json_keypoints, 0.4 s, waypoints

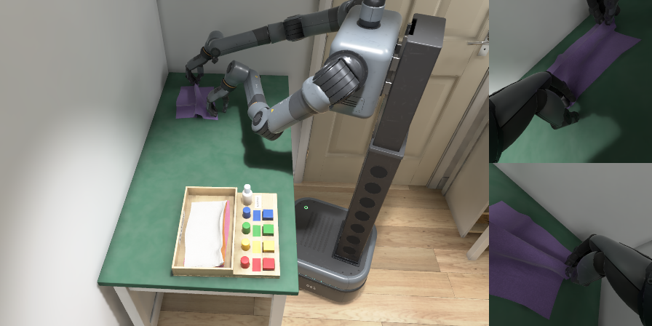R 763 -164 37, -1 0 -100, 91 41 -1, 0, tips 17 46 121, 25 58 124, 6 57 124, -13 53 121. L 580 -37 19, -12 -4 -99, -92 -37 13, 20, tips 16 -29 123, 25 -66 125, 6 -65 125, -14 -65 121. Base. Camera -38 1127 1051, 27 -64 -72, -92 -40 0
{"right": {"points": [764.0, -164.1, 157.5, 753.8, -168.3, 37.6, 772.1, -160.1, 37.4], "thumb": [17.0, 46.1, 120.6], "index": [24.5, 58.2, 124.4], "middle": [5.6, 57.0, 124.2], "ring": [-13.1, 52.8, 121.2]}, "left": {"points": [595.0, -32.1, 138.3, 561.6, -44.7, 21.9, 598.5, -29.8, 16.7], "thumb": [16.4, -28.9, 123.5], "index": [25.3, -66.2, 124.5], "middle": [5.6, -64.7, 124.6], "ring": [-14.2, -65.0, 120.9]}, "base": [0.0, 0.0, 0.000]}

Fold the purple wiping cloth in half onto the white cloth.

{"right": {"points": [764.1, -164.6, 157.5, 753.9, -168.7, 37.5, 772.2, -160.5, 37.4], "thumb": [21.1, 70.3, 107.4], "index": [23.1, 40.2, 116.7], "middle": [5.6, 47.1, 119.3], "ring": [-13.2, 52.8, 121.2]}, "left": {"points": [583.8, -41.1, 137.3, 550.3, -53.5, 21.1, 586.3, -39.0, 15.8], "thumb": [16.7, -29.7, 123.4], "index": [25.1, -64.4, 124.2], "middle": [5.6, -64.6, 124.6], "ring": [-14.1, -64.8, 120.9]}, "base": [0.0, 0.0, -0.001]}
